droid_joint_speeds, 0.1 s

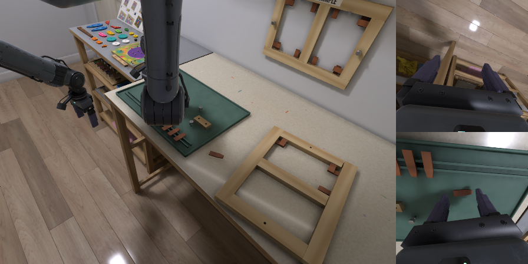R joints -11 7 -40 106 -33 -93 70, 238 -4 854, 0 1 -100, -6 100 1, 60. L joints -47 -7 10 97 -4 -49 -9, 61 269 694, 0 0 -100, 0 100 0, 94. Torso joints 570. Base. Camera -306 -559 1395, 61 38 -69, 58 -81 6

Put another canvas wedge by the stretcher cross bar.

[-0.08, -0.14, 0.25, 0.02, -0.34, -0.10, -1.22, 0.74, 0.01, 0.00, 0.00, -0.02, 0.00, 0.00, 0.00, 0.00, 0.004, 0.000, 0.000, 0.00]
